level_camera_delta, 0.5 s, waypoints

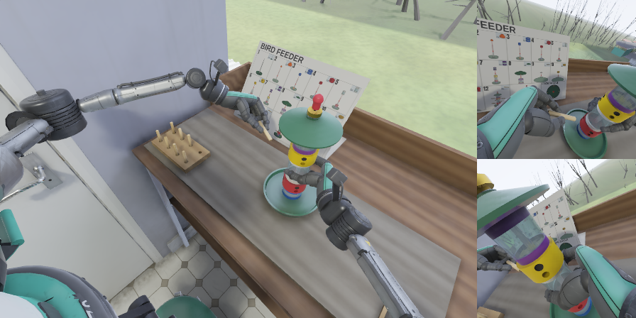R 146 463 390, -63 39 67, 73 0 69, 44, tips 15 18 124, 23 75 125, 6 78 125, -10 41 59, -21 40 53. L 57 422 497, 46 65 -61, -75 -8 -66, 0, tips 19 -43 124, 19 -64 127, 6 -44 74, -10 -40 66, -22 -39 60. Base. Camera 1538, -1 74 67, 100 1 0

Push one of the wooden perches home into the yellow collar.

R502496497500446499485t505547481i498475493m499475492r500500498l500501499 L550488476475509477501t500495498i499504499m500500500l500500500 B500500500
